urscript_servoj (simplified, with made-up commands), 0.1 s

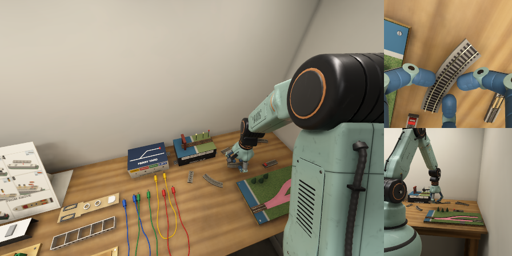R joints 14 22 117 3 31 -13, 415 -110 61, 5 -1 -100, 100 -7 5, 27, tips 0 -25 133, 16 11 131, -16 11 131. Torso joints 285. Base. Camera 53 194 682, 72 -14 -68, -20 -98 0
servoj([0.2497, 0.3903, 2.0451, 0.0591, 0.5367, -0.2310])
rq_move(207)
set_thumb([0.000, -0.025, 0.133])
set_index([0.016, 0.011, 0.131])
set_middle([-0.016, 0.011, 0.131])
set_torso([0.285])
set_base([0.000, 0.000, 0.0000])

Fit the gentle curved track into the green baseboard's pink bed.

servoj([0.2932, 0.2979, 2.1449, 0.0653, 0.4268, -0.0783])
rq_move(234)
set_thumb([0.000, -0.021, 0.131])
set_index([0.015, 0.008, 0.130])
set_middle([-0.015, 0.008, 0.130])
